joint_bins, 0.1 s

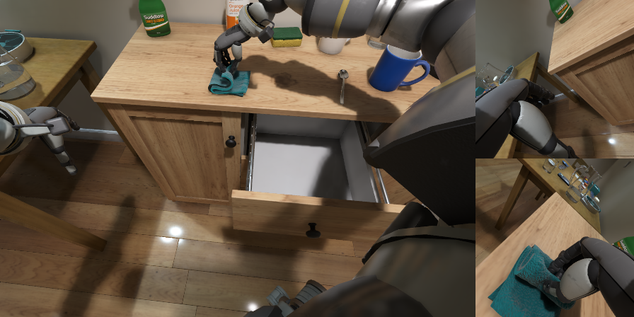R joints 97 70 -64 92 96 -55 -26, 710 -345 841, 0 0 -100, 75 66 0, 4, tips 13 32 104, 18 49 106, 3 49 105, -10 44 102, -23 45 92. L joints 86 29 -51 118 35 -92 44, 677 40 870, 4 -1 -100, -95 30 -4, 81, tips 13 10 103, 18 -89 104, 3 -89 105, -11 -90 102, -24 -88 86. Torso joints 113. Camera 306 -45 1184, 43 -35 -83, -63 -77 0

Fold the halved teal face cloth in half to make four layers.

128 129 128 128 129 128 127 0 128 128 128 128 128 128 129 127 128 128 128 128 128 128 128 128 128 128 128 128 128 128 255 128 128 128 128 128 128 128 128 128 128 128 128 128 128 128 128
